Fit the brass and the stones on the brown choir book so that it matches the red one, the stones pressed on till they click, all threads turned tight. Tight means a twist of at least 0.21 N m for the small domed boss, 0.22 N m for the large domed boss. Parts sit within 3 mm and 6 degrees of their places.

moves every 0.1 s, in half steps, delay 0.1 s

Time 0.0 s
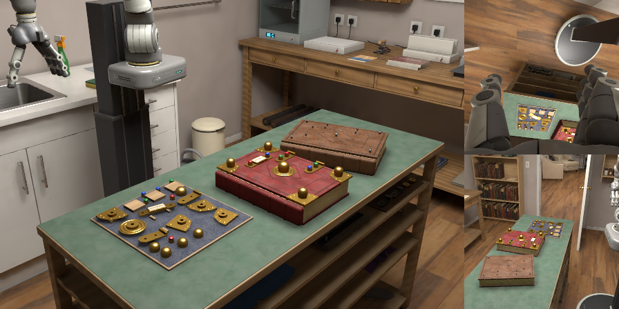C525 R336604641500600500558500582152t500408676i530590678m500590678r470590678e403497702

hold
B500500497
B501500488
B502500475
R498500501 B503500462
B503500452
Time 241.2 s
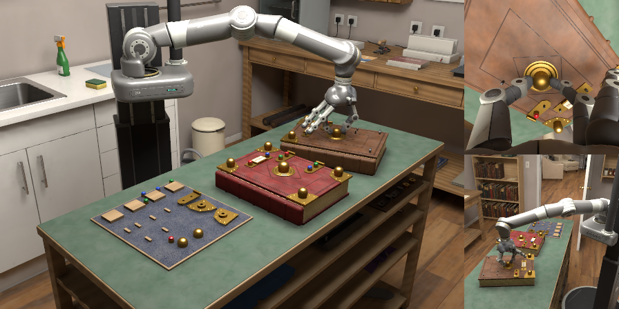C525 R599663665497600499402496482028t500472675i530619662m500524677r470619662e511570697

R498496501500520500500i500492506r500492506
R498496501500530500500i500492505r500492505
R498496501500534500500i500495503r500492505
R499496498500524500500i500496503r500492505
Ri500494503r500492505
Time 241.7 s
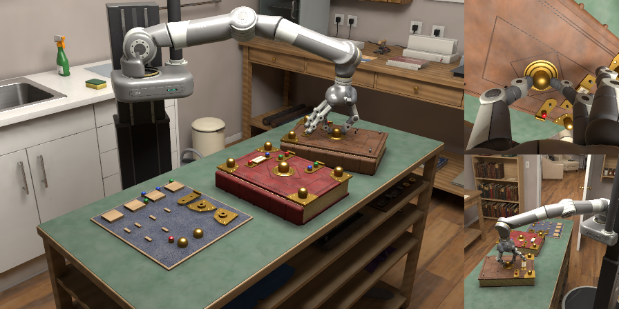C525 R599663666496600499400496503028t500473675i530607670m500524677r470607670e511571697

Ri500496502r500492505
Ri500501499r500493504
Rt500522492i500506497m500466485r500497502
Rt500508498i500505497m500488497r500502499
Rt500499500i500501499m500501500r500504498
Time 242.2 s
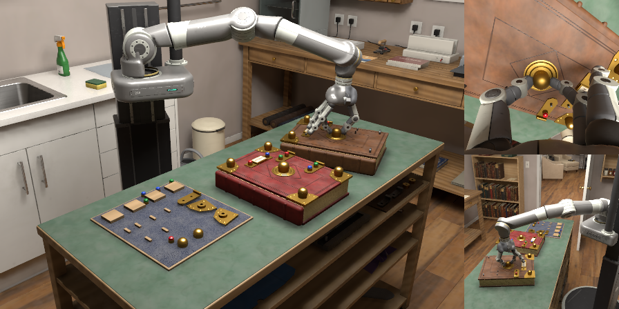C525 R599663666496600500400496504029t500472675i530603673m500524677r470598675e511572697

R499498496t500498500m500502500
Rt500497500i500497502m500503500
Rt500497500i500497502m500503500r500501499
Rt500495500i500511493m500505500r500512493
Ri500511493r500515490
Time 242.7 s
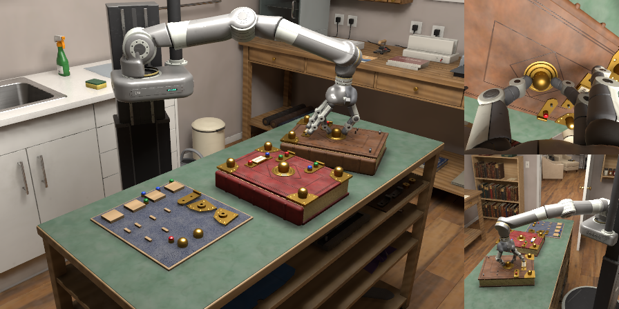C525 R599662665496600499400496506037t500468676i530602674m500529678r470602673e511572697

Rt500498500i500517488r500514490
Ri500509493
R498496501i500505496r500507495
R497476499i500505496
R494456494
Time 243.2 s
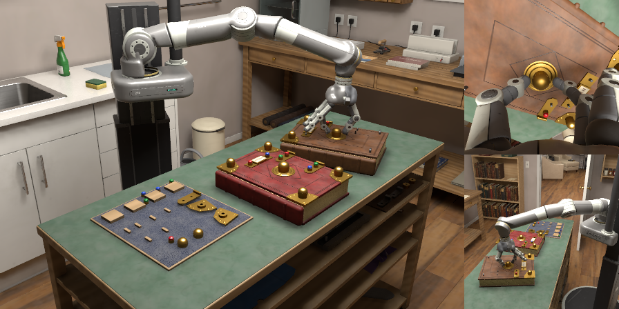C525 R599662665496600500400496506043t500465676i530616665m500532678r470614666e511571697

R476444475500494500500i500505496r500505496
R456446454500488500500i500505495r500505496
R439462437502486499500i500505496r500505496
R429482428500484500500r500505495
R427494422500482500500r500504496e480450492
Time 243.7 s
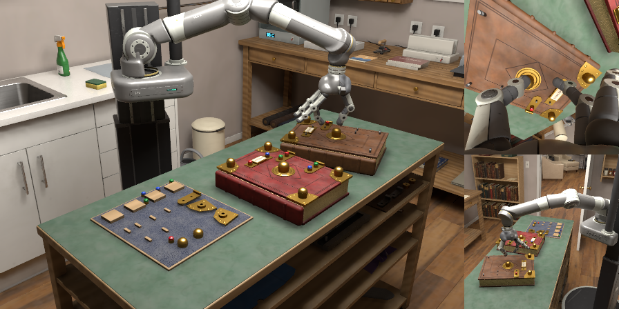C525 R589650654497600500400497497043t500465676i530621661m500532678r470621660e507557698

R427500422500482500500i500504496r500504496
R425506423498482501500r500503497
R425506423499482503500
R427506422501482502500i500504496
R427506422500482500500r500503497
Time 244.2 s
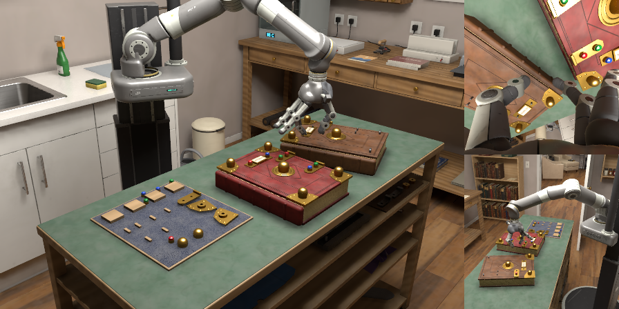C525 R568650633498600499402497479043t500465676i530621660m500532678r470619662e501544694

R425506423500482500500r500503497
R425506423500482500500r500503497
R427508422500482500500r500506494
R427506422500482500500
R428506424500482500500
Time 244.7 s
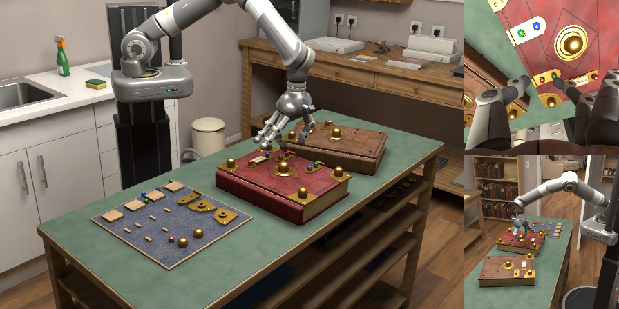C525 R548652611499600499407498462043t500465676i530622660m500532678r470618663e496536681

R428506424500482500500
R427506422498482501500
R425506423500482500500e484494450
R426506425500484500500e483498447
R427506422500484500500
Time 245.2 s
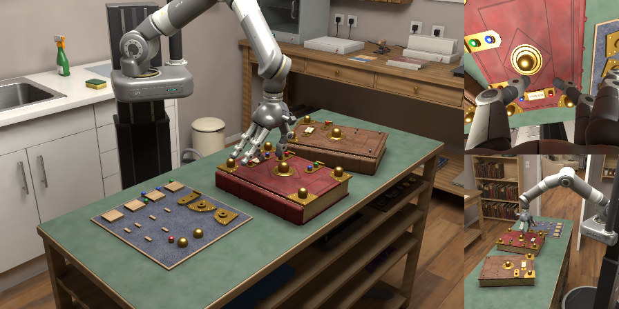C525 R528654590499600499416499446044t500465676i530622660m500532678r470619662e491532666

R427506422500482500500
R425506423500482500500
R426506425500482500500
R428506424500482500500
R428508424500482500500
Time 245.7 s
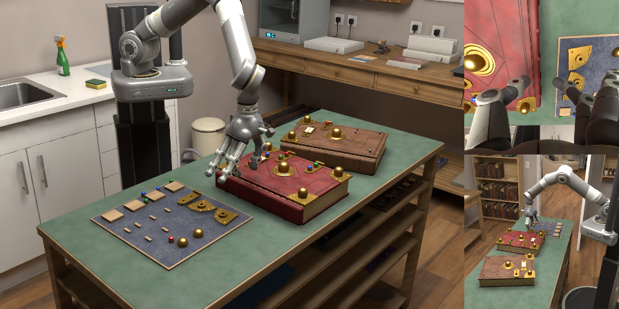C525 R508656569499600500426499432044t500465676i530622660m500532678r470619662e484533649

R425508423500482500500
R427506422499482498500
R427504422499482498500
R426506425500482500500
R425508423500484500500
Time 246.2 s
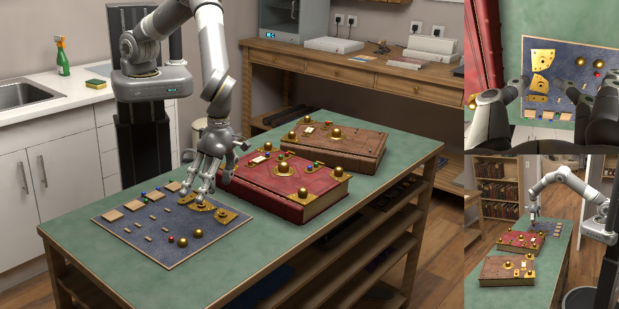C525 R487658548500600500440500420044t500465676i530622660m500532678r470619662e474536632

R427508422500484500500
R427510422500482500500e459536445
R428514424499482498500e459542445
R431522427499482498500
R439534437498486501500
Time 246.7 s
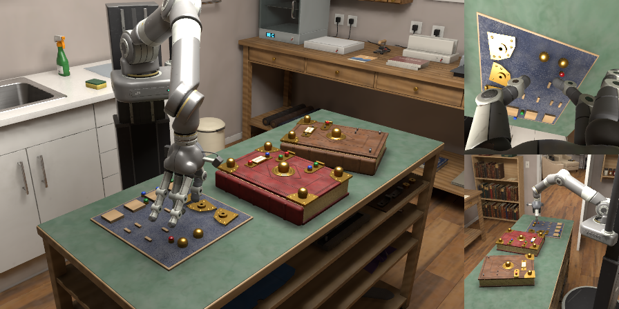C525 R467661526500600501454501411044t500465676i530622660m500532678r470619662e462546615

R449544448498488501500
R470544468
R486538486
R499520496497498499500
R502506499
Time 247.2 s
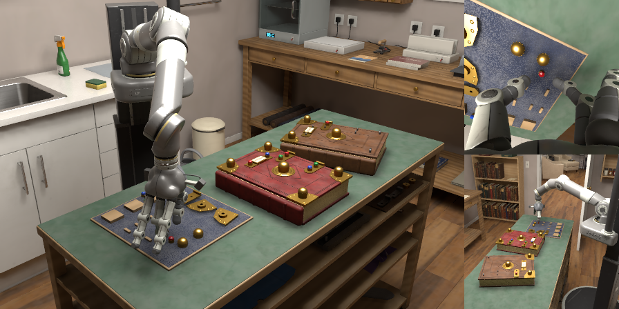C525 R458672517500600501461501408044t500465676i530622660m500532678r470619662e454559605

hold
hold
R500498500
hold
hold
R501500502
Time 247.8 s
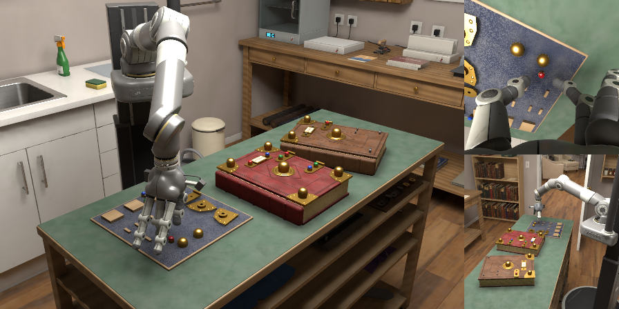C525 R458672517500600500462500408044t500465676i530622660m500532678r470619662e454559605

hold
hold
hold
R497514499t500504500i500503497m500496500
R497528497t500507500m500493500
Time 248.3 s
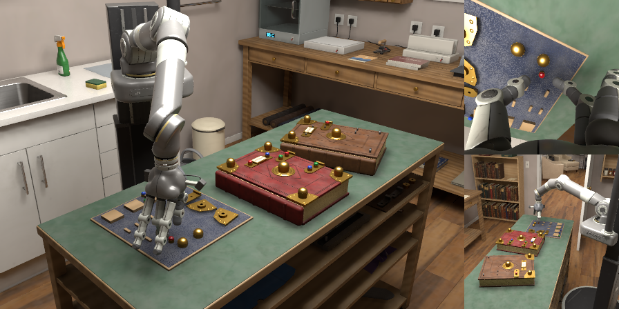C525 R458672517500600500462500408043t500465676i530622660m500532678r470619662e454559605

R497532497500502500500t500509498i500502498m500486496r500504496
R499526498t500502500i500504496m500498500r500506495
R501518502500500500500t500504501i500504496m500497501
R499512503t500503501
R498506501
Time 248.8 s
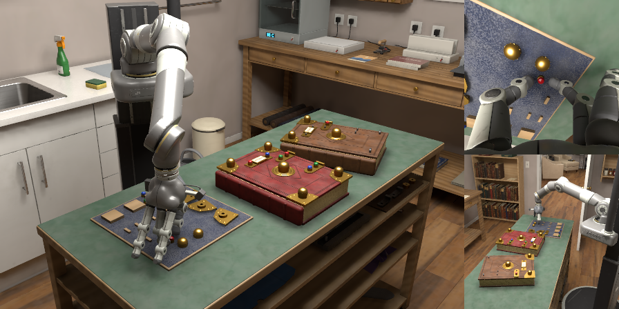C525 R458679516500600500461500408028t500472676i530620661m500524678r470623659e454564604

Rt500514495i500502498m500479492r500499501
Rt500525490i500499501m500463482r500495505
Rt500499500i500503497m500503501r500501499
Rt500494503i500505496m500513505r500502498
Rt500492503m500515505
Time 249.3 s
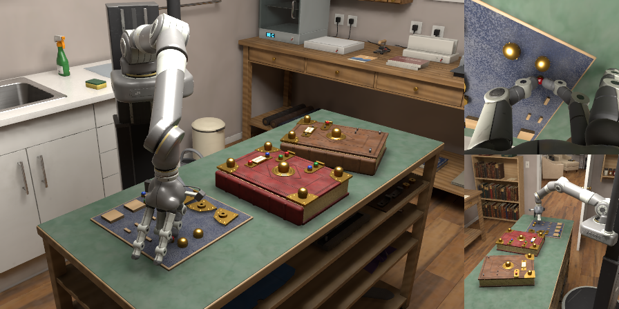C525 R458679516500600500461500408009t500480674i530619662m500513675r470622659e454564603

R500502500t500495502i500505496m500508503
Rt500499500i500505496m500501500
Ri500503497
hold
Ri500502498
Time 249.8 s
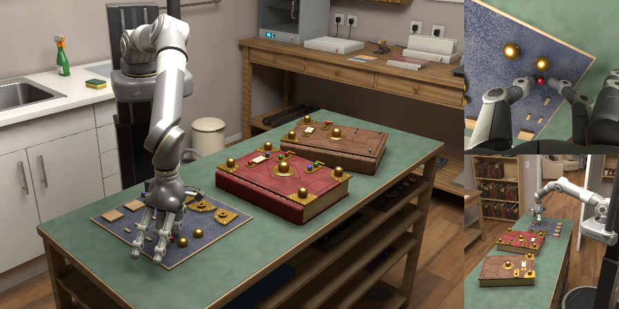C525 R458680516500600500461500408024t500476676i530623659m500523678r470624657e454564603

hold
Rt500505500i500503497m500495500
hold
Rt500505500m500495500
Rt500505500m500495500
Rt500505500m500495500
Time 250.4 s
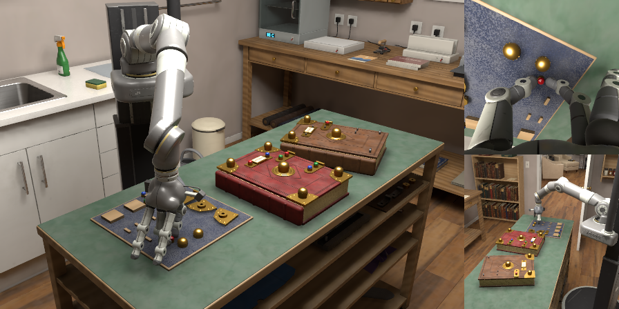C525 R458680516500600500461500408014t500480676i530621660m500518678r470624657e454564603

Rt500505500m500495500
Rt500503499i500503497m500495498
Rt500509496i500500499m500485493r500495504
Rt500515493i500496503m500476488r500493506
Rt500516492i500494505m500475487r500493506
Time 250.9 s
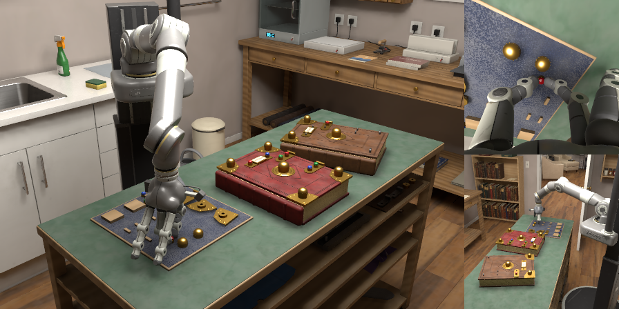C525 R458680516500600500461500408008t500483676i530619662m500514678r470622659e454564603

R500496500t500517493i500494504m500475488r500492506
R500484500t500516493i500496503r500492506
R504470505i500496502r500492506
R508456512500496500500i500495503r500492505
R522450526500492500500r500492505
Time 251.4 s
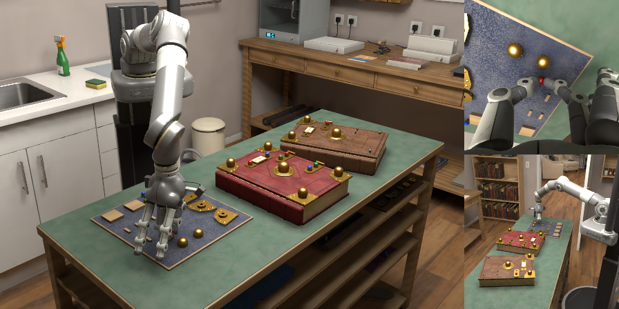C525 R458675517500600500462500408006t500484675i530609669m500514677r470611668e454561604

R537454548500490500500i500494504r500493504
R550462567501486502500i500494503r500493504
R560468578501482502500
R565478585503480501500r500495502
R565484587502478499500i500496502
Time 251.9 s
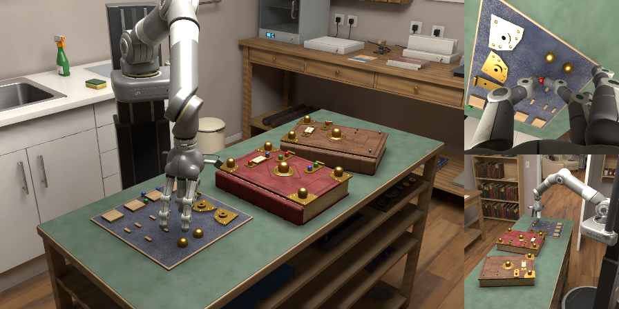C525 R471665533500600499474499403006t500484675i530601674m500514677r470600674e460545615

R563488586502478499500i500495502r500497501
R563488588503480501500r500497501
R565488587501480502500i500496501r500497501e529464558
R565488585500480500500e527466558
R565488587502480499500
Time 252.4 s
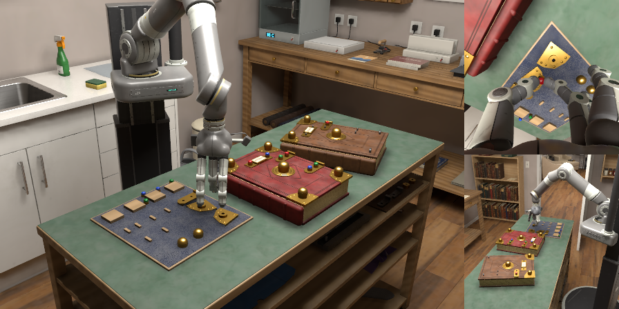C525 R489661557500600499494499400006t500484675i530595676m500514677r470595676e468532631

R563488586503480501500
R563488586501480502500
R565488587500480500500
R565488587502480499500
R565488585502480499500
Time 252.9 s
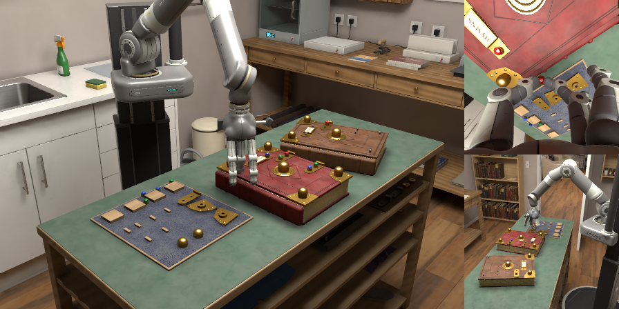C525 R506658581500600499513499401006t500484675i530594676m500514677r470595676e473524646

R565488585500478500500
R565488587503478501500
R565488587503480501500
R565488585500480500500
R563490588500480500500
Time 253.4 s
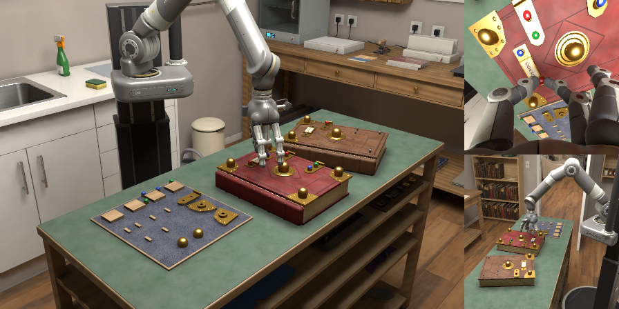C525 R525655605500600500533500406006t500484675i530594676m500514677r470595676e476520659

R565488587502480499500
R565488585502480499500
R565488585500480500500
R563488588500480500500e517504547
R563488588500480500500
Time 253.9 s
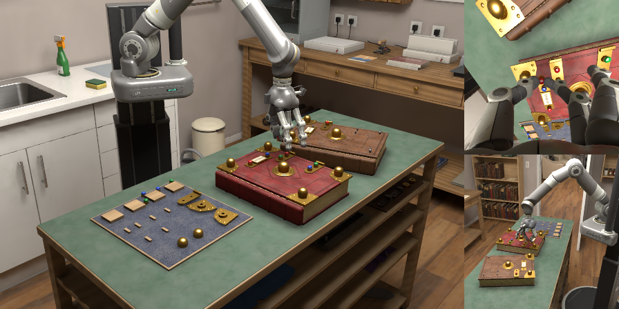C525 R543652629500600500551500414006t500484675i530594676m500514677r470595676e480519670

R565490585502478499500
R565490585502478499500
R565494585499480498500
R565500587499480498500
R559514581500482500500
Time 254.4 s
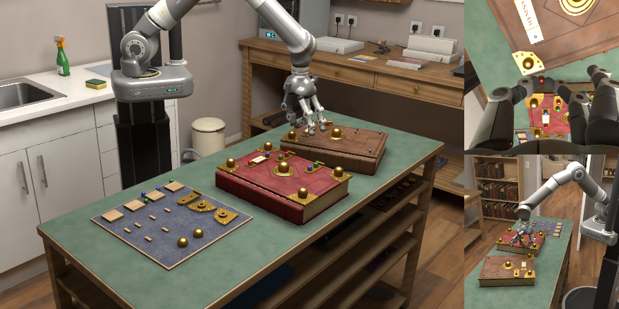C525 R561649653500600500567500426006t500484675i530594676m500514677r470595676e485522681

R550530569502484499500
R537540550502488499500
R520540527499494498500
R508530510499498498500
hold
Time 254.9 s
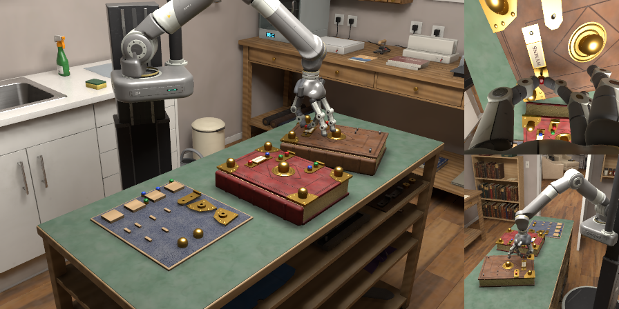C525 R571658667499600500575500433006t500484675i530594676m500514677r470595676e493531686

hold
R499500498
hold
R499504498
R497508499
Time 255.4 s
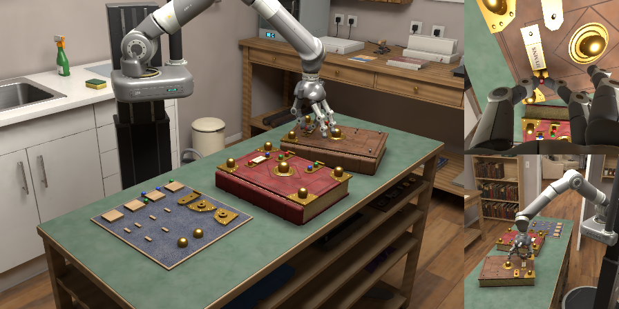C525 R571659667500600500575500433006t500484675i530594676m500514677r470595676e494532686

R498512501
R500514500
R500512500
R500510500
R498508501
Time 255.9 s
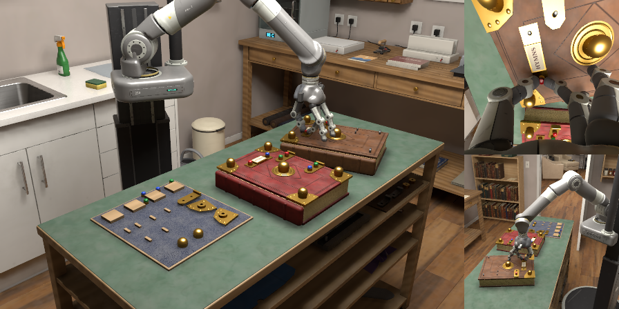C525 R571662667500600500575500433006t500484675i530594676m500514677r470595676e495533686

hold
R500500500
hold
hold
Rt500508497m500487495
Rt500500501m500499500
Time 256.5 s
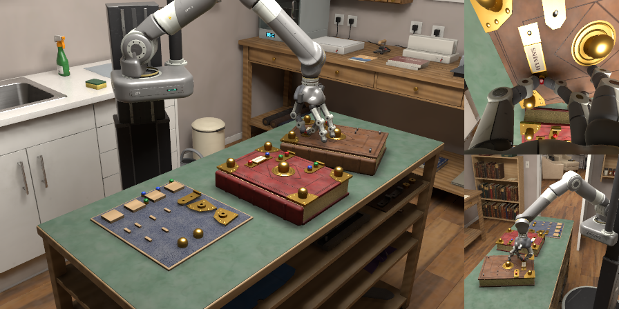C525 R571663667500600500575500433006t500484675i530594676m500514677r470595676e495534686

Rt500498500m500501500
Rt500498500m500502500
Rt500499499
Ri500502499r500502499
hold
R500498500m500500499
R500494500
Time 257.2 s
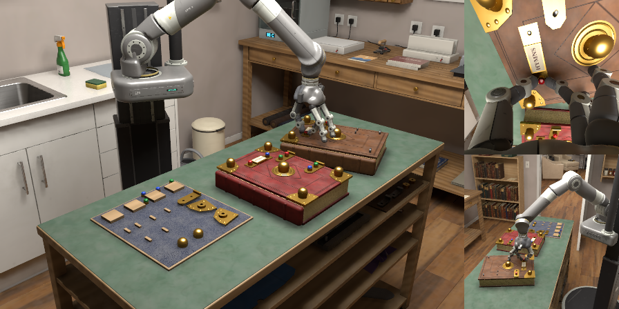C525 R571663667500600500575500433012t500481675i530596675m500516678r470596675e495534686

R499490498
R499486498i500506498m500501500r500506497
R499486498t500499501i500517491m500501501r500514492
R500488500i500520488m500501501r500517490
Ri500518488m500501501r500515491
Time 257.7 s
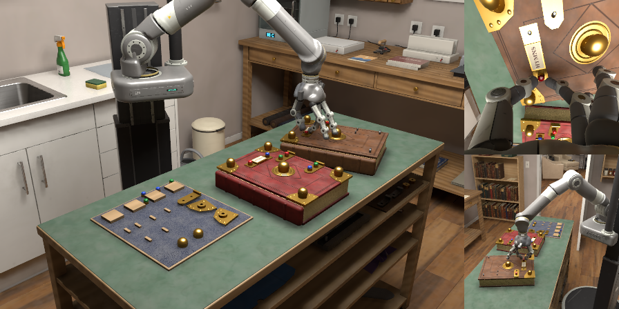C525 R571660666500600500575500433013t500481676i530607670m500517678r470605671e494532686

Ri500513490r500511492
Ri500508494r500509493
Ri500505496r500508494
Rt500506500m500495500r500507495
hold
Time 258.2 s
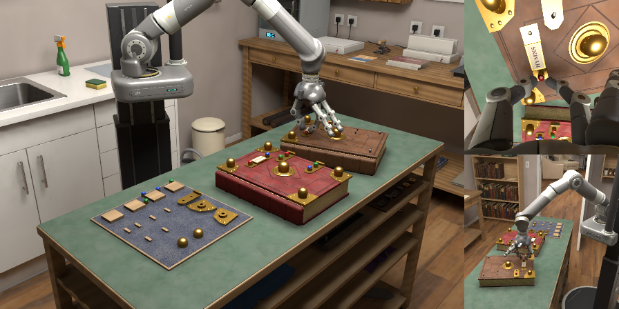C525 R571660667500600500575500433014t500480676i530624657m500518678r470623658e494532686

R500502500t500506500m500495500
Rt500506500m500494500
Rt500506500m500495500
Rm500494500
Rt500509496i500499501m500487494r500498502
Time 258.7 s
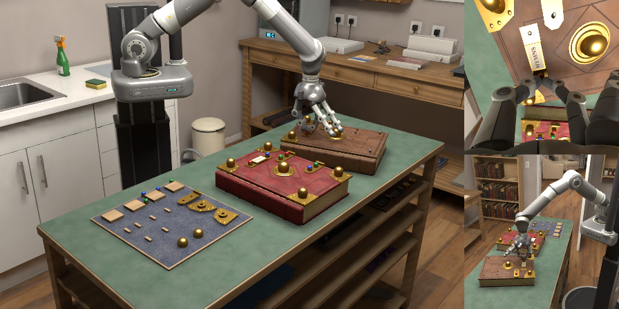C525 R571660667500600500575500433000t500489676i530625657m500510679r470625657e494532686

Rt500514494i500493506m500479490r500492507
R499502498t500523488i500492507m500467480r500491507
R499506498t500535478i500491507m500451463r500491507
R500510500i500492506r500492506
R498514501i500493505r500492505
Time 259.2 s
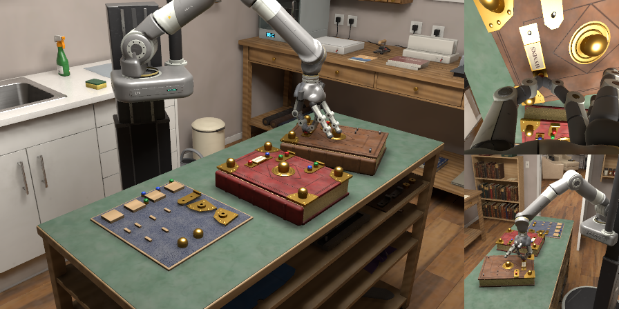C525 R571660666500600500575500433000t500492675i530615665m500508678r470615665e494532686

R498520501i500492505r500492505
R498526501i500492505r500492505
R498530501i500493504r500492505
R500536500i500493504r500492505
R500538500i500494503
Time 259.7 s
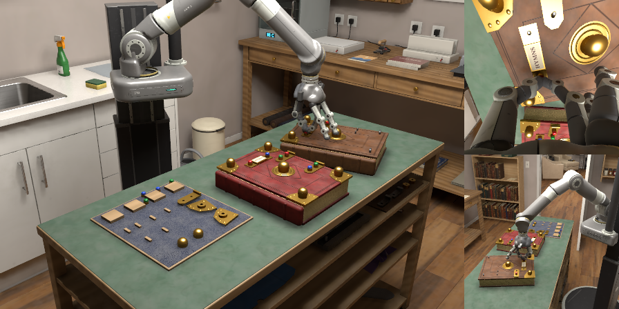C525 R571661666501600500575499433000t500492675i530604672m500508677r470603673e495533686

Ri500495503r500497501
Ri500496502r500499500
Ri500497501r500499500
Rr500497501
R498530501i500498501
R498518501i500498501r500497501
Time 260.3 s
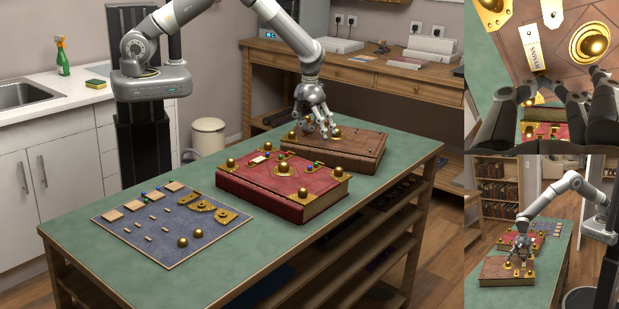C525 R571661666501600500575499433000t500492675i530597675m500508677r470597675e495533686

R498506501
R498494501
R498490501i500499500
R500492500t500532479
hold
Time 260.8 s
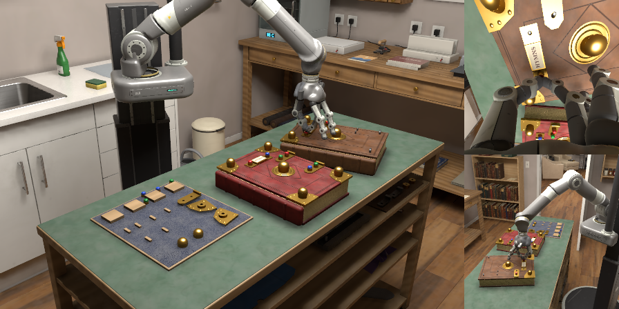C525 R571660666500600500575500433000t500492675i530595676m500508677r470594676e494532686

hold
hold
Rt500522488i500502499m500456469r500502499
Rt500504501i500510495m500482493r500510495
Rt500462511i500520489m500526508r500520489
Rt500432506i500521487m500573504r500521487
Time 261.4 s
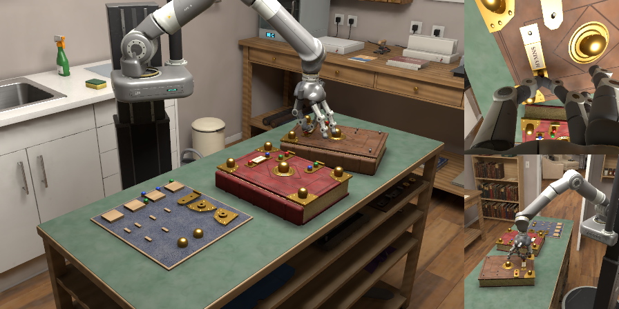C525 R571659666500600500575500433000t500489677i530600674m500508678r470600674e494532686

Rt500427499i500516489m500570503r500516489
Rt500449494i500513490m500548497r500513490
Rt500470492m500528492
Rt500484494
Rt500490495m500510496
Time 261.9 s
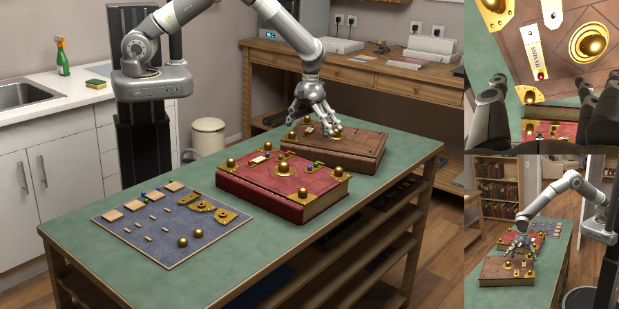C525 R571659666500600500575500433147t500414679i530624657m500584681r470624657e494532686

R497488497t500504497m500495498
R495468491500498500500t500510499m500489500
R482456474500496500500t500510499m500489499
R467454450500492500500t500510499m500489499e471464483
R455466429500490500500t500508500m500489500e469466473
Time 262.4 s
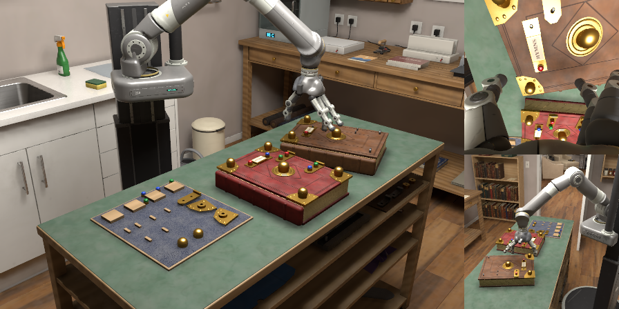C525 R568653663500600500576500435134t500420676i530625657m500577678r470625657e491528685

R447482417500488500500t500507500m500488500e469472462
R444496414500486500500t500506500m500487500
R443502412500488500500t500507500m500488500
R443508412501488502500t500507500m500488500
R443510412501486502500t500508499m500488500
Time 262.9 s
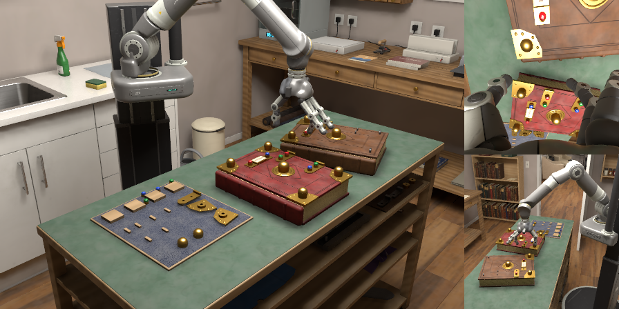C525 R554650640501600500583499445106t500430676i530625657m500559678r470625657e483521674

R443510412500486500500t500509500m500488498
R441510413500488500500t500509500m500488493
R443508412500488500500t500510500m500488487
R443510412500488500500t500510500m500488485
R443510412498488501500t500510500m500489489
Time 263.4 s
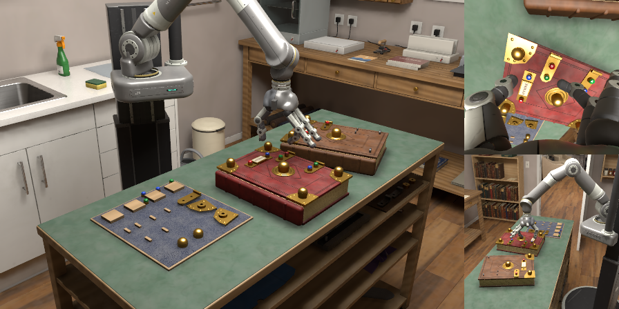C525 R538652615501600501590500456073t500442676i530625657m500539668r470625657e477519661

R443510412498486501500t500509498m500490495
R443508412500486500500t500512490m500498498
R443510412500488500500t500512486m500496499
R443510412500488500500t500512484
R444508414500488500500t500511489m500497500e482516456
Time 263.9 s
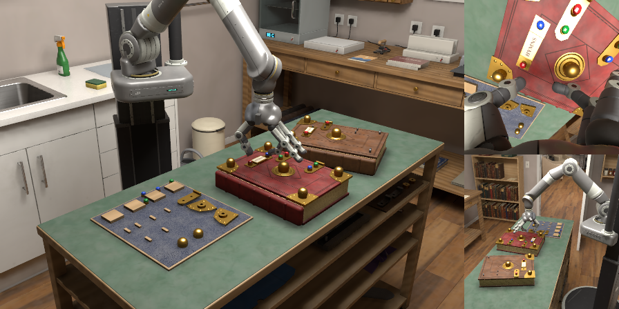C525 R522655591500600501595500468045t500460666i530625657m500529660r470625657e470521647

R443508412498488501500t500508495
R444510414498486501500t500506499
R445512413500486500500t500496505m500496499
R443514412500488500500t500503501i500497503m500485494r500497503
R443520412500488500500i500500499m500500501r500500499
